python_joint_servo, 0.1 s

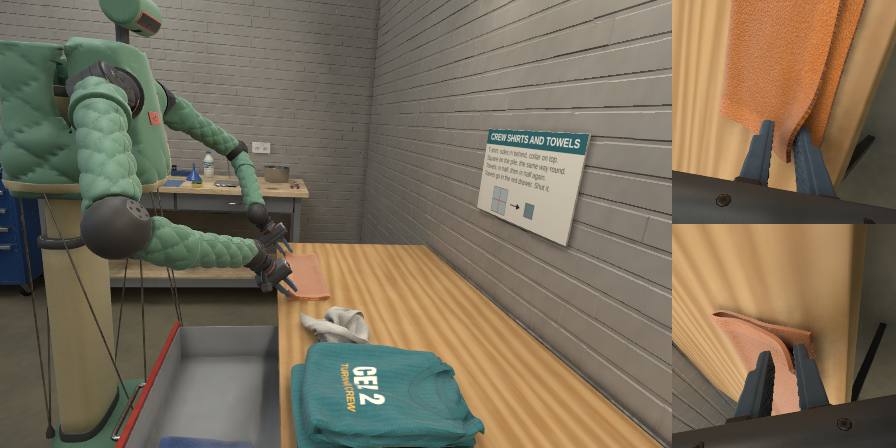R joints 35 59 -80 119 7 -40 -9, 608 -210 835, 60 34 -72, -77 0 -64, 20. L joints 54 54 -103 119 3 -59 7, 612 209 829, 64 -9 -76, -77 0 -64, 20. Torso joints 872. Base. Camera 542 -1461 1387, 16 96 -24, 99 -14 7
right.servo_j([0.607, 1.033, -1.394, 2.074, 0.130, -0.700, -0.164])
right.gripper.move(0.020)
left.servo_j([0.943, 0.946, -1.802, 2.085, 0.044, -1.026, 0.116])
left.gripper.move(0.020)
torso.move(0.872)
base.move(0.000, 0.000, 0.000)

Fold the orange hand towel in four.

right.servo_j([0.593, 1.046, -1.390, 2.102, 0.114, -0.714, -0.154])
left.servo_j([0.935, 0.958, -1.802, 2.115, 0.033, -1.044, 0.119])
